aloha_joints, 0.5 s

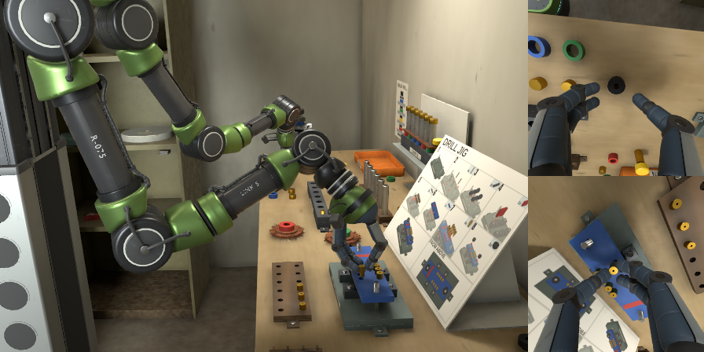R joints -18 8 108 -33 -80 -137, 567 -142 93, 13 -6 -99, -86 49 -14, 6, tips 0 -15 145, 12 9 147, -12 7 146. L joints 42 26 78 -28 -75 -134, 485 655 57, 1 0 -100, 4 100 0, 45, tips 0 32 145, 12 -31 147, -12 -31 147. Torso joints 666. Base. Camera 372 -987 531, 2 96 -29, 100 -3 -4
[0.739, 0.451, 1.362, -0.490, -1.311, -2.338, 0.36, 0.000, 0.032, 0.145, 0.012, -0.031, 0.147, -0.012, -0.031, 0.147, -0.307, 0.137, 1.879, -0.581, -1.394, -2.391, 0.05, 0.000, -0.015, 0.145, 0.012, 0.009, 0.147, -0.012, 0.007, 0.146, 0.666, 0.000, 0.000, 0.000]

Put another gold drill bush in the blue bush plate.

[0.739, 0.452, 1.361, -0.490, -1.310, -2.337, 0.36, 0.000, 0.032, 0.145, 0.012, -0.030, 0.147, -0.012, -0.030, 0.146, -0.306, 0.115, 1.884, -0.575, -1.366, -2.366, 0.00, 0.000, -0.012, 0.144, 0.012, 0.003, 0.145, -0.012, 0.007, 0.146, 0.666, 0.000, 0.000, 0.000]
